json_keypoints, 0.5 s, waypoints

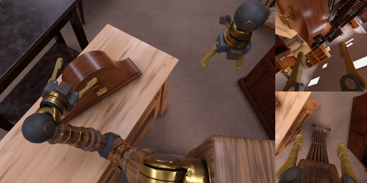R 427 58 1044, 0 0 -100, 0 -100 0, 100. L 322 511 1087, 93 -13 -34, 27 87 42, 100. Camera 13 283 1648, 43 6 -90, 10 -99 -2
{"right": {"points": [426.7, 58.2, 1163.7, 426.6, 118.1, 1043.6, 426.6, -1.9, 1043.7]}, "left": {"points": [209.9, 526.9, 1127.7, 338.0, 563.5, 1112.4, 305.7, 459.3, 1062.5]}}

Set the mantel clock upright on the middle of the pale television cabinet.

{"right": {"points": [426.7, 58.1, 1163.8, 426.7, 118.0, 1043.7, 426.7, -2.0, 1043.9]}, "left": {"points": [287.1, 569.1, 1175.2, 388.7, 583.6, 1088.9, 309.5, 496.9, 1064.4]}}
